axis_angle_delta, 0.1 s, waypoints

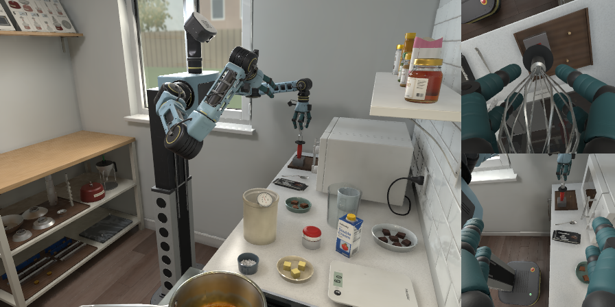R 364 -106 501, -11 87 -48, 99 6 -12, 112, tips 19 -66 131, 19 66 131, -19 66 131, -19 -66 131. L 443 446 233, 0 0 -100, 34 94 0, 35, tips 19 26 131, 19 -26 131, -19 -26 131, -19 25 131. Base. Camera 738 -1212 650, -37 87 -33, 92 39 -1

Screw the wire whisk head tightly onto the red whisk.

right position: 0.1 0.0 -0.1; rotation: 0.62 -0.79 -0.01 0.1
left position: 0.0 0.0 0.0; rotation: 0.00 0.00 1.00 6.4; gripper: 3.6; thumb: 0.0 0.0 0.0; index: 0.0 0.0 0.0; middle: 0.0 0.0 0.0; ring: 0.0 0.0 0.0
base: 0.1 -0.1 0.1
